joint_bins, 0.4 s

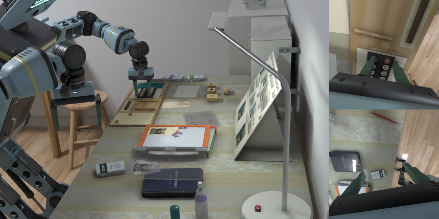R joints 140 66 -94 115 -76 101 -61, 437 -337 253, -2 -2 -100, -94 -35 2, 110. L joints 127 80 -118 106 86 -71 -63, 427 474 29, -1 0 -100, -100 -1 1, 49. Torso joints 374. Base. Camera 936 -1486 808, -19 90 -40, 98 17 -7

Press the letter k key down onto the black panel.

128 128 128 129 128 128 128 255 130 144 132 129 127 121 114 115 128 128 128 128
